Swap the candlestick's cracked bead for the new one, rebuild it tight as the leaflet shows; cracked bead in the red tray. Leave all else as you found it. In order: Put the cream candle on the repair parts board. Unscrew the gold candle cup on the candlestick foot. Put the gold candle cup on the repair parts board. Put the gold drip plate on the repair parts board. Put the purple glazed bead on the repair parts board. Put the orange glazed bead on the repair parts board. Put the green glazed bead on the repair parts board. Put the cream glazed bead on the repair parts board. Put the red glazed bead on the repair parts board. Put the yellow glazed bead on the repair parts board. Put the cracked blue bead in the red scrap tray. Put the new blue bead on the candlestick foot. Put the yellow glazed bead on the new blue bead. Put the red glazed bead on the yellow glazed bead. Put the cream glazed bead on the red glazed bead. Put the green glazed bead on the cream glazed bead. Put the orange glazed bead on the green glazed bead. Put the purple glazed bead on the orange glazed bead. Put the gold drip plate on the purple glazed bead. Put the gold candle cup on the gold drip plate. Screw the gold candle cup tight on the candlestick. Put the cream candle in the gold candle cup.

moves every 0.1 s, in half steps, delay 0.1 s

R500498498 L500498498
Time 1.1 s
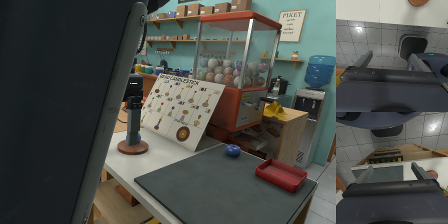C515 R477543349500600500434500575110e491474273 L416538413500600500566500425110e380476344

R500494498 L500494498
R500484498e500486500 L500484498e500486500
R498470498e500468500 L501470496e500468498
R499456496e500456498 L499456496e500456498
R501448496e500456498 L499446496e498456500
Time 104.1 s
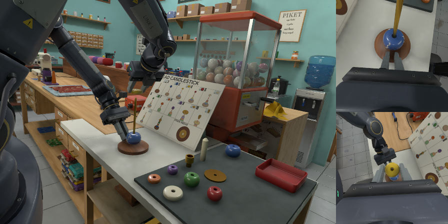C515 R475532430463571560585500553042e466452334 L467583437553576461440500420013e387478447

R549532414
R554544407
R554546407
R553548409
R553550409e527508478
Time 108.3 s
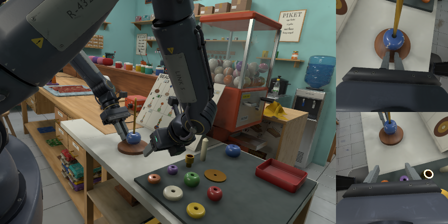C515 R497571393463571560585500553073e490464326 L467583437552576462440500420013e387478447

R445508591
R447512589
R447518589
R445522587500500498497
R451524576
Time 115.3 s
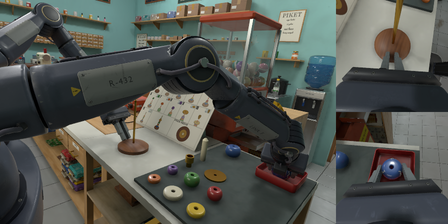C515 R600582394542570557581500441055e509504340 L467583437552576462440501420012e387478447

hold
hold
hold
hold
R498500500
hold
hold
R498500500500500500514
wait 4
R498498500
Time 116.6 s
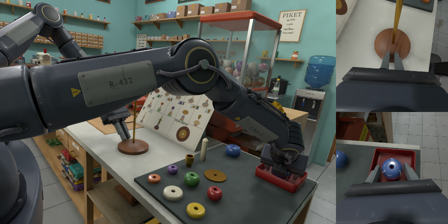C515 R600582394542571557581500441069e509505340 L467583437552576462440501420012e387478447

R498488500
R498468500
R498446502
R493426505500498500500
R482426516500494500500e478458513
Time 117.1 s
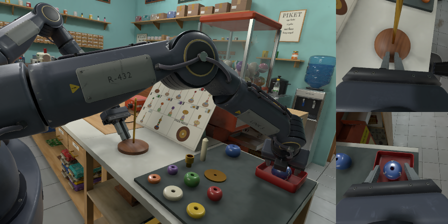C515 R600577395542570557581500441069e508501340 L467583437552576462440501420012e387478447

R465438531500490500500
R448458551500484500503
R436478564500480500500
R429500571500478500505
R427514570500478500500
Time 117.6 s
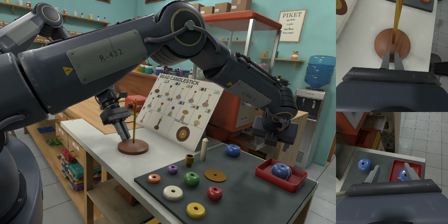C515 R590563405535570562587500450069e501490344 L467583437552576462440501420012e387478447

R432526565498478500505
R437534562500478500500
R447534549500482502500
R463526533500488502500
R477514521500492500500
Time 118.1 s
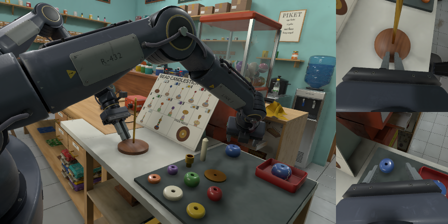C515 R573570422523571567595500468077e498492349 L467583437552576461440501420012e387478447

hold
R498500500
hold
hold
R501514506500500500497
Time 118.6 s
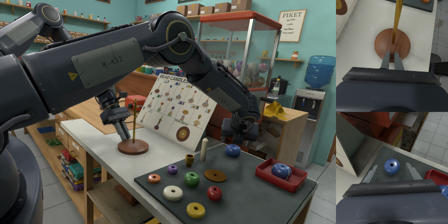C515 R570572424521571567596500471077e498493350 L467583437552576461440501420012e387478447

R502530512
R504544517
R503544519
R502534514502500500495
R501522510
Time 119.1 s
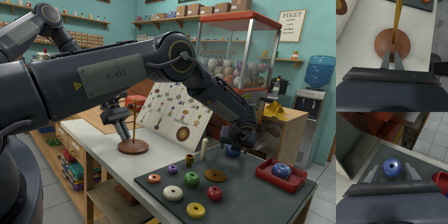C515 R571581428520571567596500471069e500501353 L467583437552576461440501420012e387478447

R502510502
hold
hold
R498498500500500500481
hold
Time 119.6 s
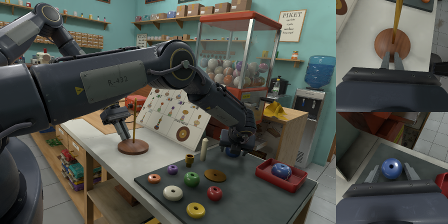C515 R571583429520571568596500471062e500505353 L467583437552576461440501420012e387478447

hold
hold
R498498500500500500493
R498498500500500500504
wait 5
R498476498
R492452499500498500500
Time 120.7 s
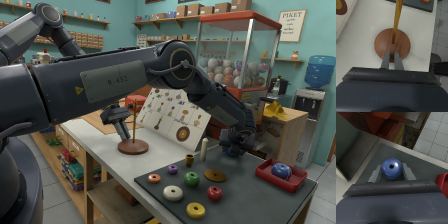C515 R571583429520571568596500471056e500505353 L467583437552576461440501420012e387478447

R472428500500492498500e478442501
R447418501500484500500
R427418502500478500500
R413428502500472500500
R404434505500470500500
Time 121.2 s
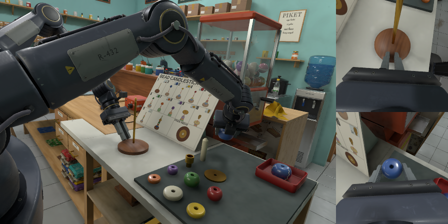C515 R559564430512571570599500483056e494489352 L467583437552576461440501420012e387478447

R400438504500470502500
R398440504500470502500
R399442502500468500500
R399444502500468500500
R395444501500468500500
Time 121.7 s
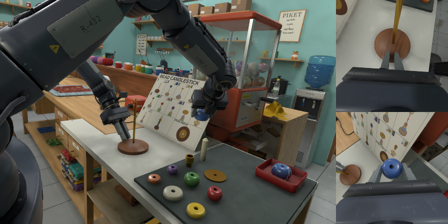C515 R533549431493571570599500511056e485471346 L467583437552576461440500420012e387478447

R397448501500470500500
R393450501500468500500
R393454501500468502500e459468490
R393456501500470502500e459470490
R391464501500474500500
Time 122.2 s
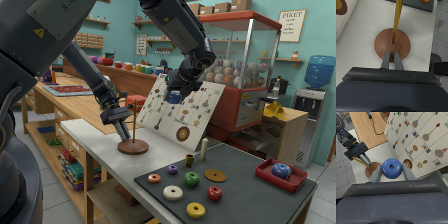C515 R506536432473571566593500538056e475460341 L467583437552576461440501420012e387478447

R391472501500476500500
R393486501500482500500
R401498502500488500500
R423506501
R447508501
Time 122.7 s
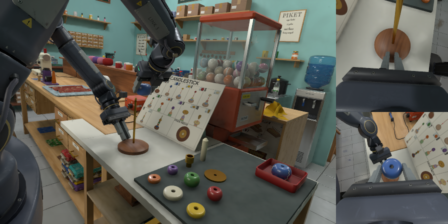C515 R478532432463571560585500552056e465453338 L467583437553576461440501420012e387478447

R474504498
hold
hold
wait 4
R503498496
hold
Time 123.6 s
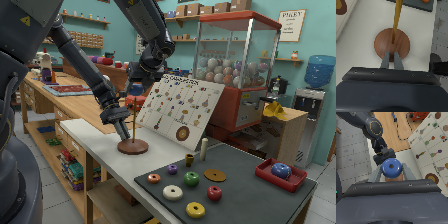C515 R473533432463571560585500552056e463452337 L467583437553576461440501420012e387478447

R500498498
hold
hold
R500508498
R500518498
R500528498
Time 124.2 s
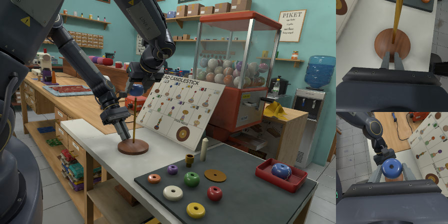C515 R473534432463571560585500552056e463452337 L467583437553576461440501420012e387478447

R500538500
R500560498
R500580498
R498592498
R500600498
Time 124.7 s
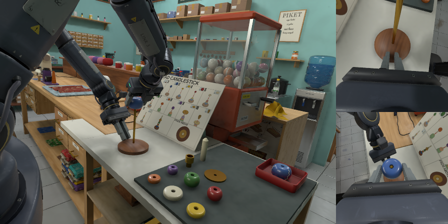C515 R473547433463571560585500552056e468457342 L467583437553576461440501420012e387478447

R500602498e538552542
R500598498
R500584498
R500564498
R498542498
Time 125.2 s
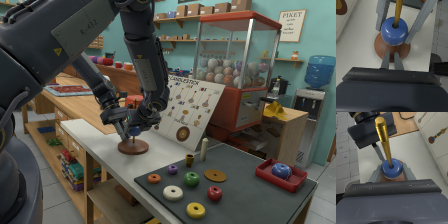C515 R474573433463571560585500552056e478470352 L467583437553576461440500420012e387478447

R500526498
R500510498
hold
hold
R498500498500500500513
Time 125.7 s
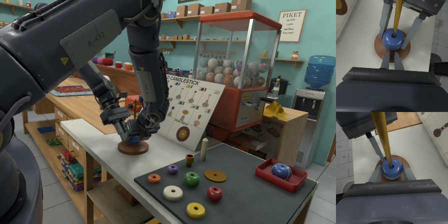C515 R474580433463571560585500552056e481475354 L467583437553576461440501420012e387478447

hold
hold
hold
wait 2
R503496496
R511488481
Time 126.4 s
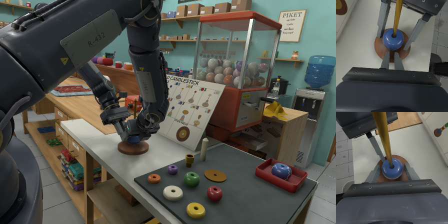C515 R473580432463571560585500552069e481475354 L467583437553576461440501420012e387478447

R521478463
R537470439
R548470420
R556476407
R554486405
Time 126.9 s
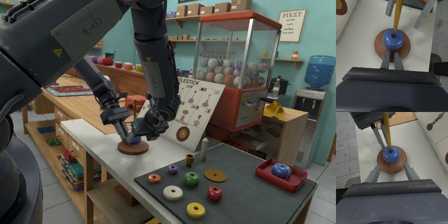C515 R482574418463571561585500552069e484469344 L467583437553576461440501420012e387478447

R556494403e517486450
R557500401500500500497
R554502405
R556502405
R556500403
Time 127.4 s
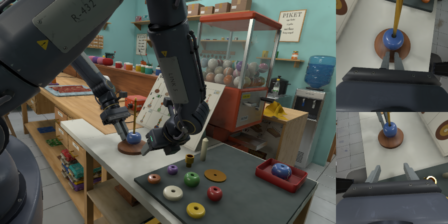C515 R497573393463570561585499552066e489465330 L467583437552576461440501420012e387478447

R557500401
R554502405
R556502403
R556502405
R556502405498500500497
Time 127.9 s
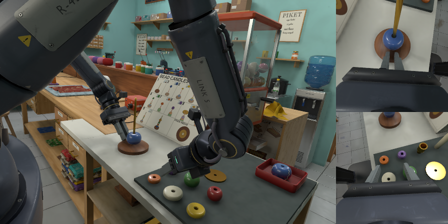C515 R512573367463570561585499552066e495465318 L467583437552576462440501420012e387478447

R554500407
R549500414e519518479
R538500433
R527502453
R511500477
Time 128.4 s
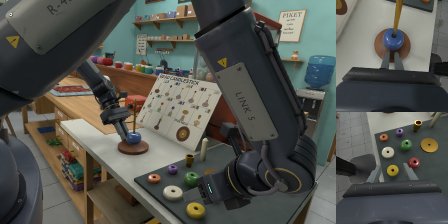C515 R525574346463571560585500552063e499469310 L467583437552576462440501420012e387478447

R503500492
hold
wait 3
R498498502
hold
hold
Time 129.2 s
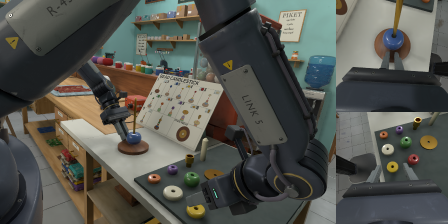C515 R526574344463571560585500552063e500470309 L467583437552576462440501420012e387478447

hold
R495514507500500500497
R490532513
R488544516
R488544516500500500500
R490534513
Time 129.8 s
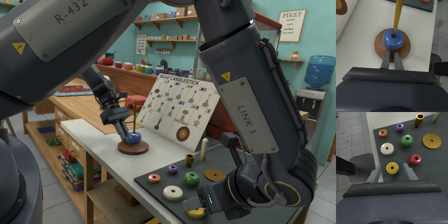C515 R525580347463571560585500552063e503473311 L467583437552576462440501420012e387478447

R493522507500500500496
R495510503
R498502502
hold
R498498500500500500481
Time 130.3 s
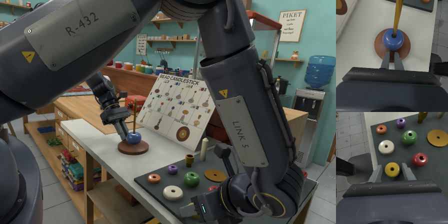C515 R523585349463571560585500552056e505476312 L467583437552576462440501420012e387478447

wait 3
R500500500500500500495
hold
hold
R498476502
R495452507
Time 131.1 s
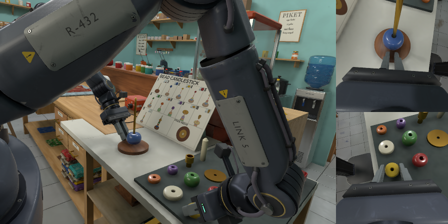C515 R523585349463571560585500552042e505476312 L467583437552576462440501420012e387478447

R482430528
R469424548
R458428567
R452436578
R450442584
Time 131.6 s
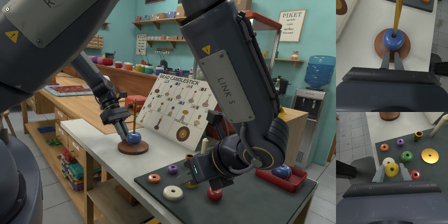C515 R518569358463571560585500552042e494464312 L467583437552576462440501420012e387478447

R448446583
R448448583
R447446585
R450446584e459476520
R450448584
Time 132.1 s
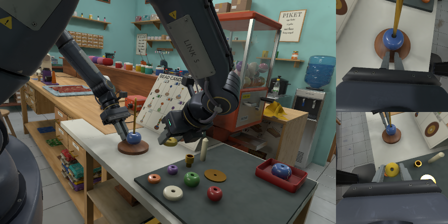C515 R504554380463571560585500552042e482455316 L467583437552576462440501420012e387478447

R447446585
R447446585
R447448585
R447452585
R447458585
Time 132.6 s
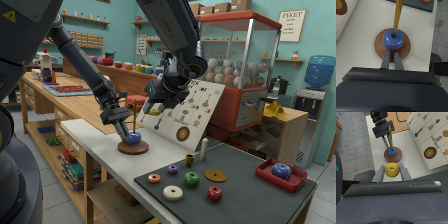C515 R491541403463571560585500552042e473450321 L467583437552576462440501420012e387478447

R445466589
R447480587
R447492585
R458502567
R474506543
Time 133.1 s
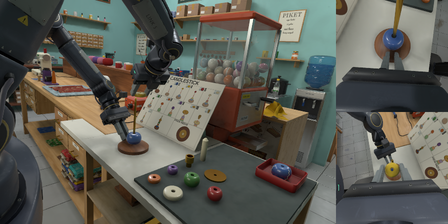C515 R477534427463571560585501552042e467451333 L467583437553576462440501420012e387478447

R489504521502500500500
hold
hold
hold
hold
hold
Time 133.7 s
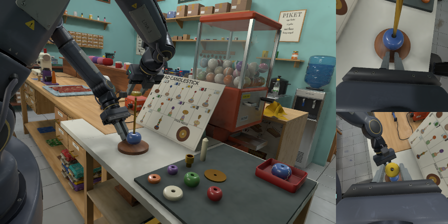C515 R473535433463571560585500552042e466453337 L467583437553576461440501420012e387478447

R499498496
hold
R501498496
hold
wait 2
R500508500
